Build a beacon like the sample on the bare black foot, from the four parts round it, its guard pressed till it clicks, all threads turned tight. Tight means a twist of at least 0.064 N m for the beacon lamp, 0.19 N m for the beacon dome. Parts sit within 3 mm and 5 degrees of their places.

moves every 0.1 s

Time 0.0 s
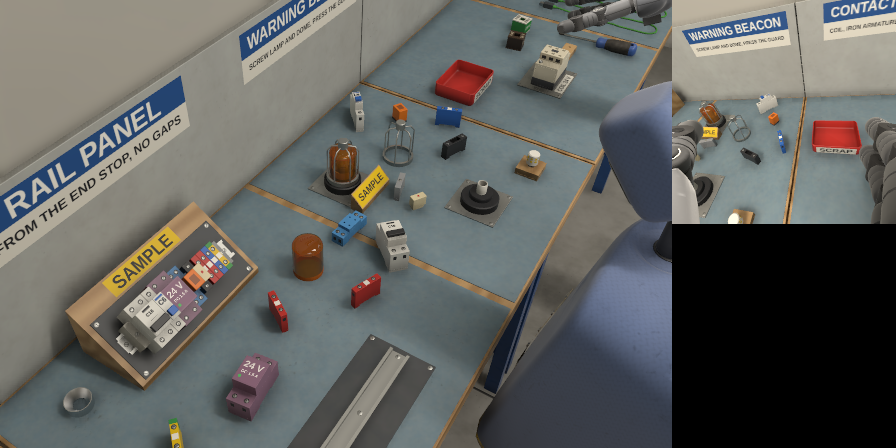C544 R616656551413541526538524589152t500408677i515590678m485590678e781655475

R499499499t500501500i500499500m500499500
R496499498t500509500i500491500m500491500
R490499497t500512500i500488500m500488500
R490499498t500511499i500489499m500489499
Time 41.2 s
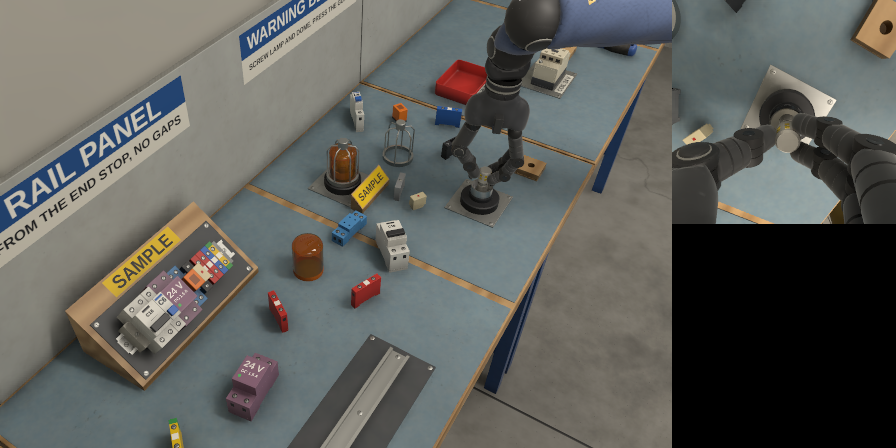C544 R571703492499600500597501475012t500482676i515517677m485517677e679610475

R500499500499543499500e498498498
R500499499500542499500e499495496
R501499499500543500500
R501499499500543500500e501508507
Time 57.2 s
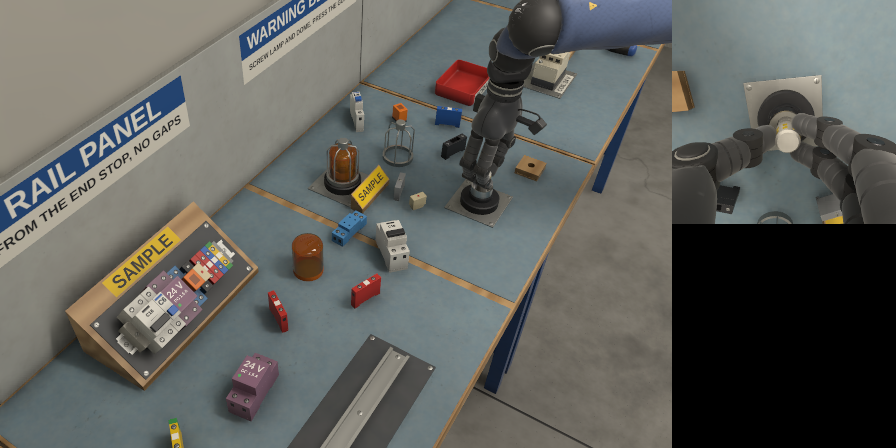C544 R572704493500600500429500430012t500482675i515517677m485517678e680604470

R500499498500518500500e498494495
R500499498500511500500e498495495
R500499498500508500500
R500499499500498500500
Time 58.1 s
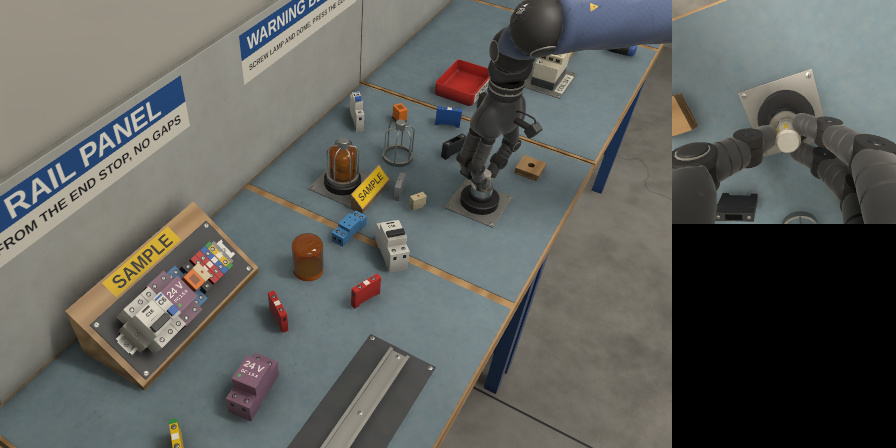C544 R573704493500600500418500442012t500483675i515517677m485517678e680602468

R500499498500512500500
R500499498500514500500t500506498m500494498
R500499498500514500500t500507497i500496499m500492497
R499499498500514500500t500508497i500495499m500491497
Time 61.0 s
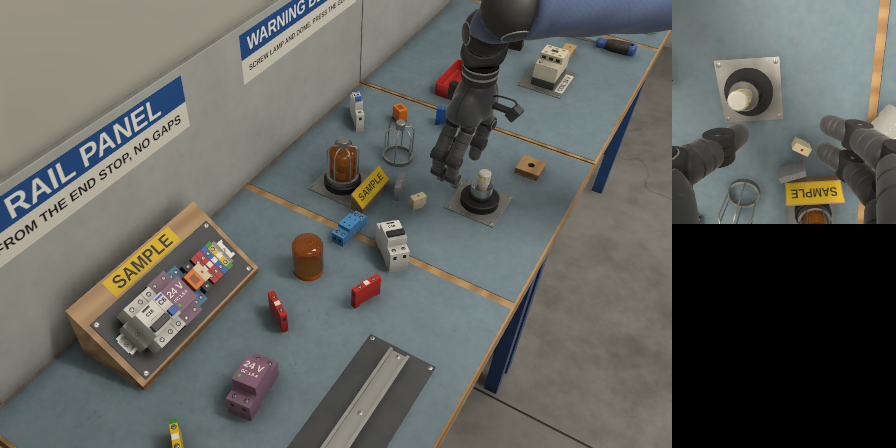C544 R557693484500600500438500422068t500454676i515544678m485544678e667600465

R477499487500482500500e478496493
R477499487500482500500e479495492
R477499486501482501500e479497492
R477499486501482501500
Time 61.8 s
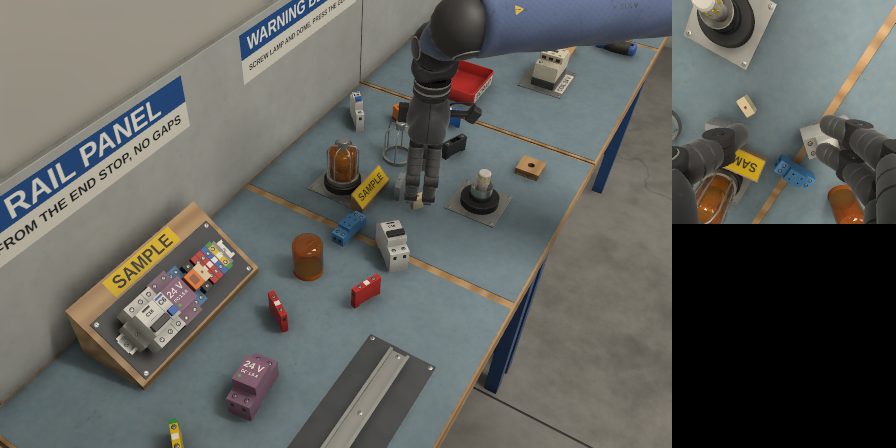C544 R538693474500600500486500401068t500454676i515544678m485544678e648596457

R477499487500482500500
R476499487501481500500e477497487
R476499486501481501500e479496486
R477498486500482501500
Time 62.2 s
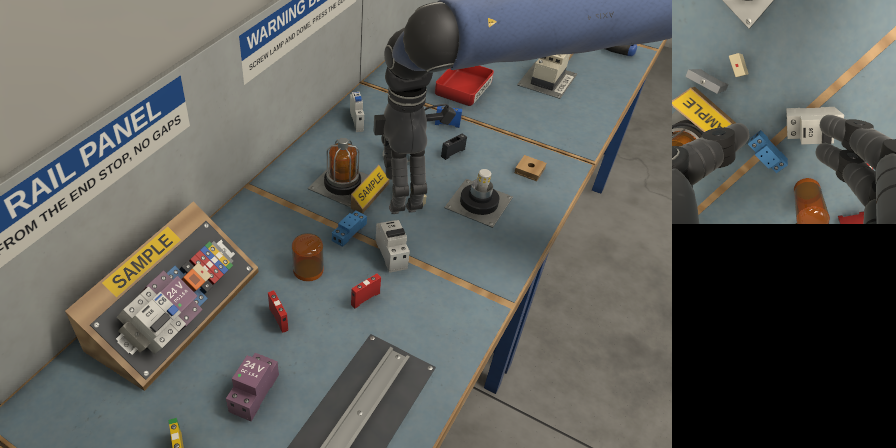C544 R528693469500600500515500401068t500454676i515544678m485544678e638594450

R477498487500482501500
R477499487500481500500
R477499487501482500500
R476499486501482501500
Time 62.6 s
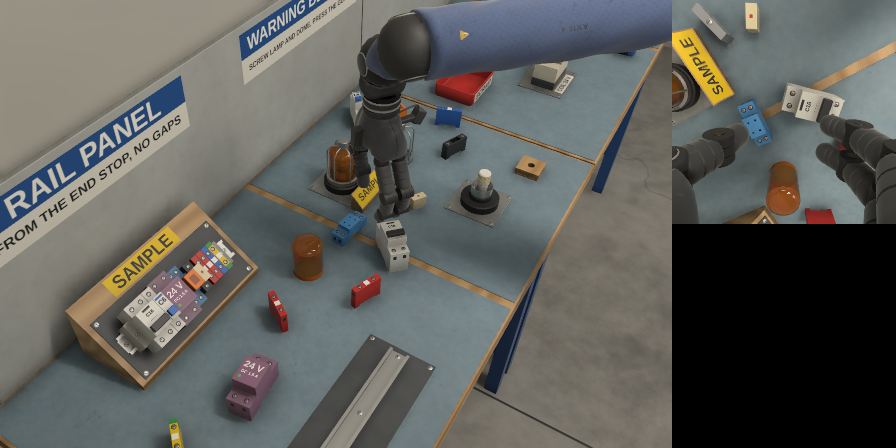C544 R516693463500600500545500411068t500454676i515544678m485544678e628594443

R477499486500481501500
R477499486500481500500
R477499487500482500500
R476499486500482501500
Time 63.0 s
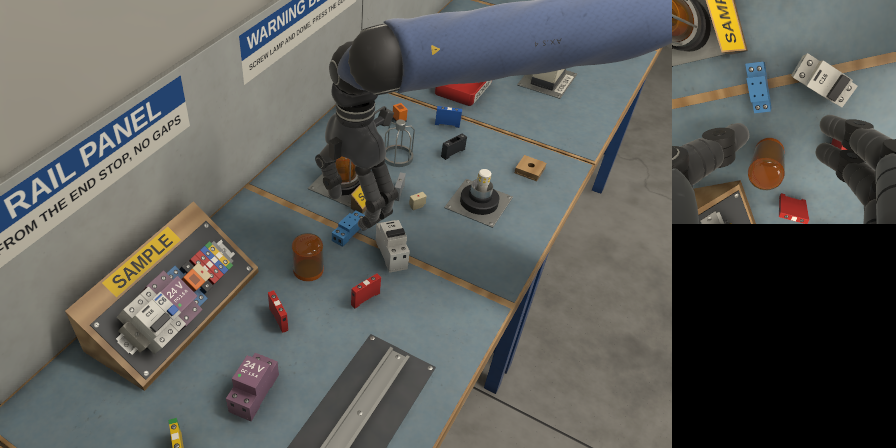C544 R506693458501600500568499427068t500454676i515544678m485544678e619594436

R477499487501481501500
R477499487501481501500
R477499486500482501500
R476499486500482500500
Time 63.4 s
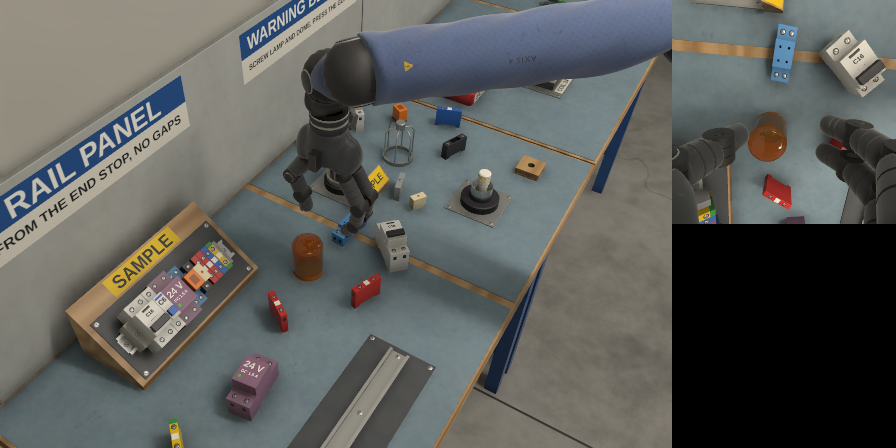C544 R497693453500600500584500446068t500454676i515544678m485544678e610594428

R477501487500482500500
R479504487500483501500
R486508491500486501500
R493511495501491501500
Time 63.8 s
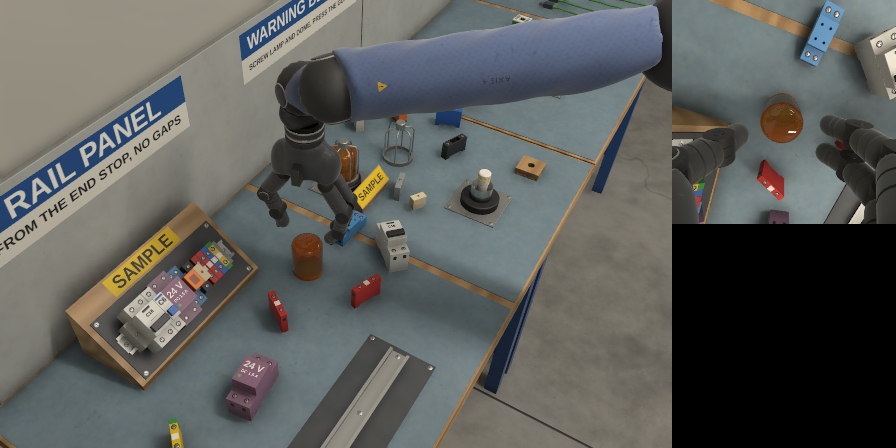C544 R488696448501600500596499471068t500454676i515544678m485544678e602596421

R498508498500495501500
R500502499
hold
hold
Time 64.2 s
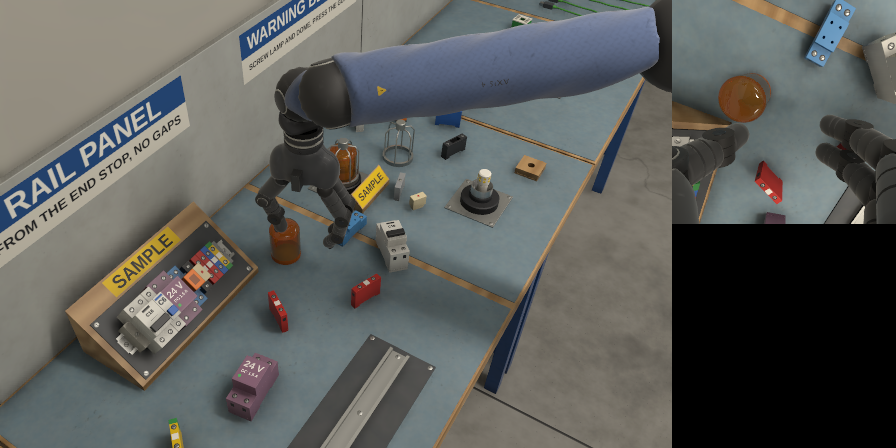C544 R487698448500600500596500474068t500454676i515544678m485544678e602597422

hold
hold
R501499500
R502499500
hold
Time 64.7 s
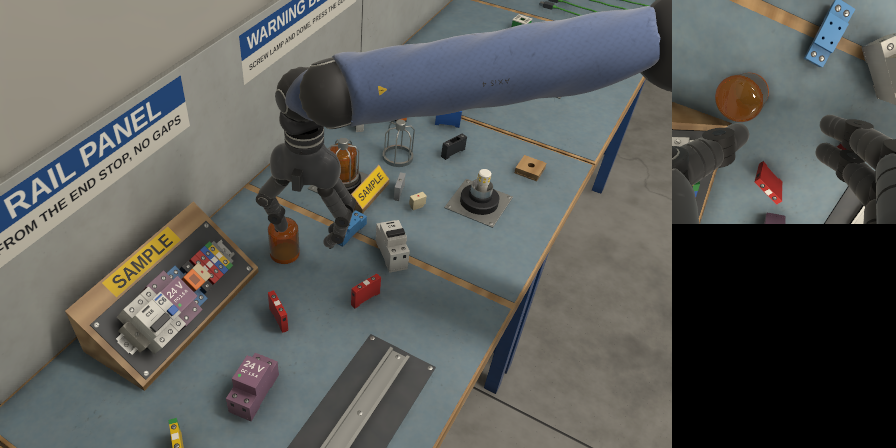C544 R488698448500600500596500473068t500454676i515544678m485544678e602597422

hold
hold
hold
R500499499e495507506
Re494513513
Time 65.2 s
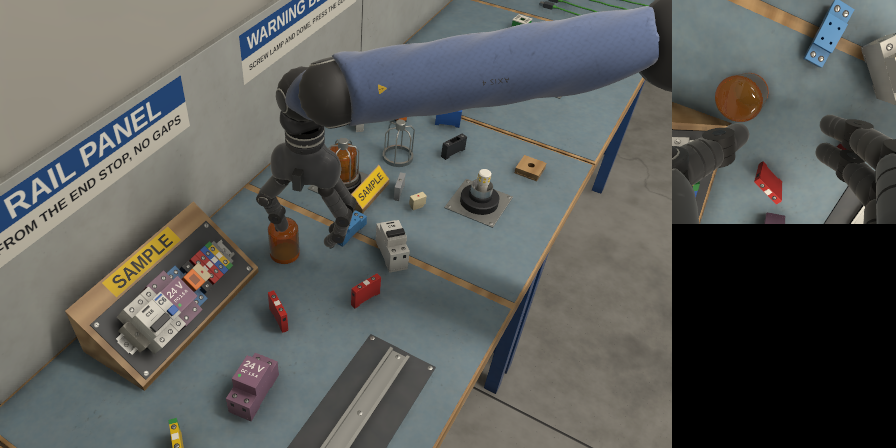C544 R488697448500600500596500473068t500454676i515544678m485544678e602597423

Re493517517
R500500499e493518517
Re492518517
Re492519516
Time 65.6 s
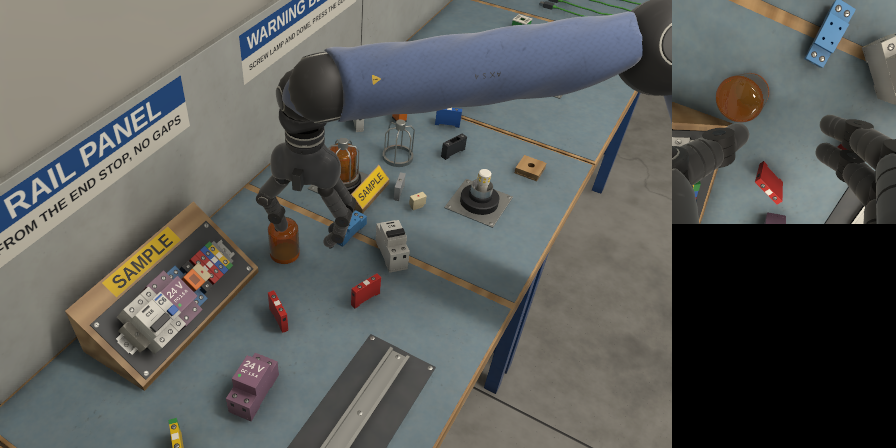C544 R488697448500600500596500474068t500454676i515544678m485544678e601604431

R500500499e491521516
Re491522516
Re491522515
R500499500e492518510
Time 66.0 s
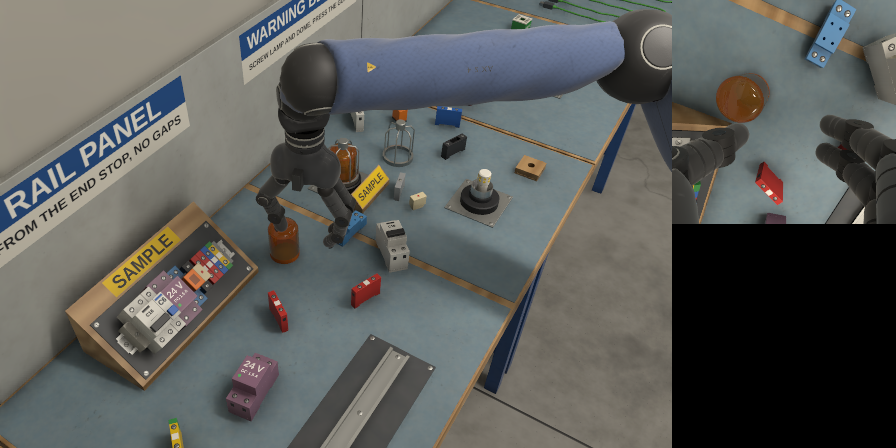C544 R488698448500600500597500474068t500454676i515544678m485544678e599612439

R495498505501498499500e487511497
R487495511501495500500
R480495515501491500500
R479496519501490500500
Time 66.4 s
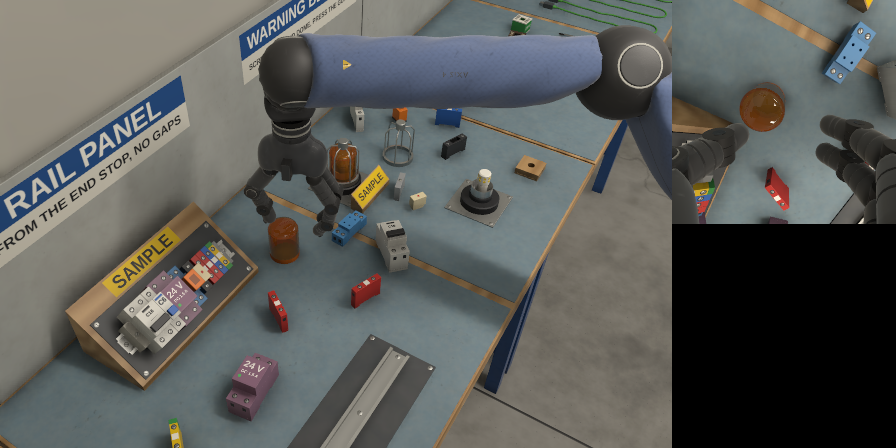C544 R483696453500600500598500481068t500454676i515544678m485544678e592615435

R482499515501492500500
R491501508501495500500
hold
hold
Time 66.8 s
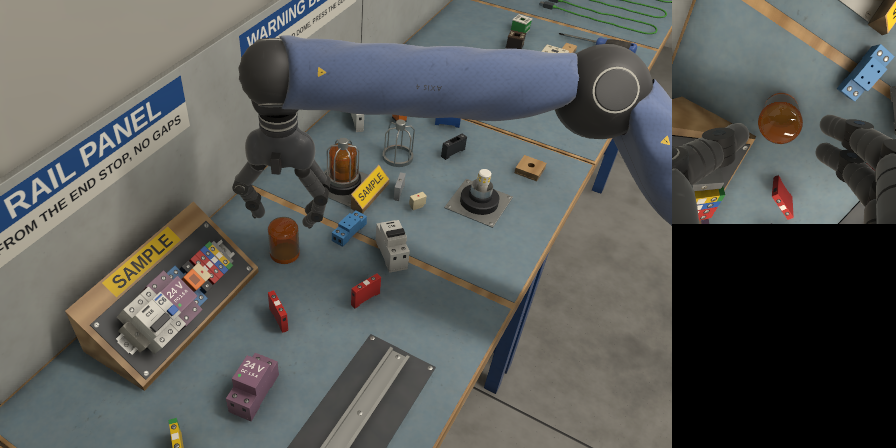C544 R477696457500600500599500489068t500454676i515544678m485544678e585618428

hold
hold
hold
hold
R497508500499499500500e496504497
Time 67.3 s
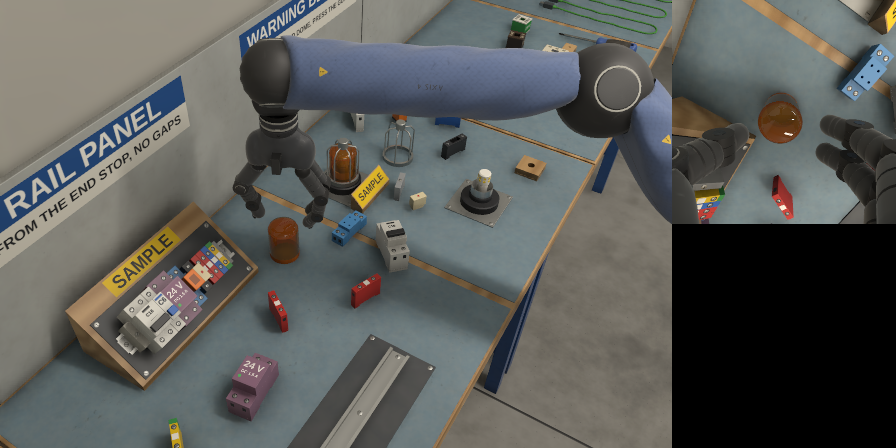C544 R477697457500600500599500489068t500454676i515544678m485544678e585618429

R495517500499498500500e496504498
R496521499500498500500e499504503
R499521499t500504500i500496500m500496500e503504508
R501520499t500512500i500488500m500488500e503506511
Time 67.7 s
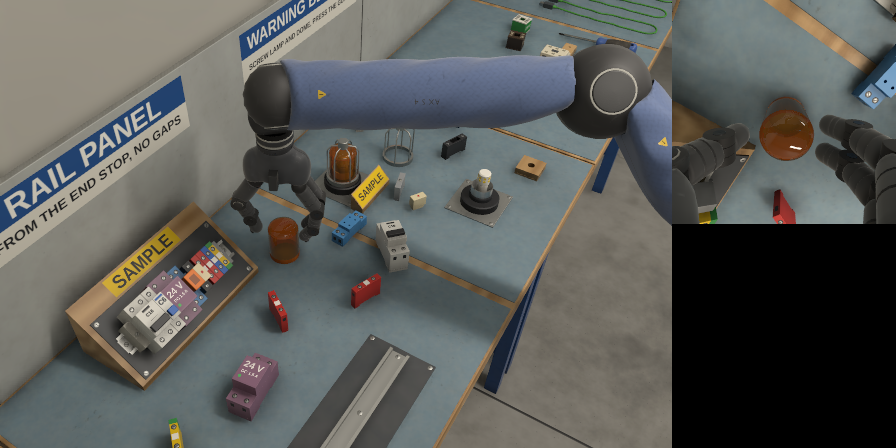C544 R476707458501600500600499491064t500456676i515543678m485542678e585619429

R502518499
R501510499t500511500i500488500m500488500
Rt500501500i500499500m500499500
Rt500505499i500497499m500498499
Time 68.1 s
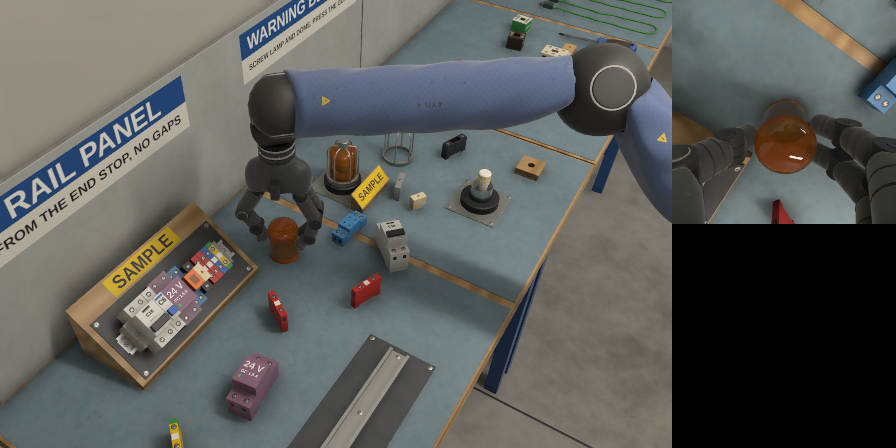C544 R476710457500600500600500491048t500464677i515535678m485534678e586620432

Rt500510497i500493498m500494498
Rt500512497i500491498m500492498
Rt500514497i500489498m500490498e497508503
Rt500513497e496512506
Rm500489498e495514507
